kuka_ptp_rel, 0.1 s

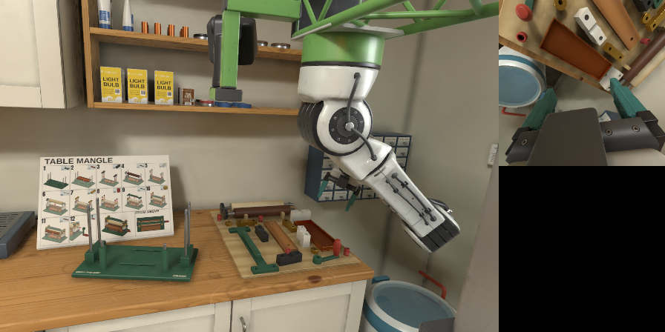R joints 95 50 -80 124 59 -98 -122, 731 -265 1065, 32 12 -94, 59 75 29, 94. Torso joints 574. Base. Camera -210 300 1423, 94 -25 -23, -24 -97 6

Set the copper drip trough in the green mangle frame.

PTP_REL {A1 -1.90, A2 1.41, A3 -0.20, A4 -1.96, A5 1.52, A6 -0.24, A7 -2.93}
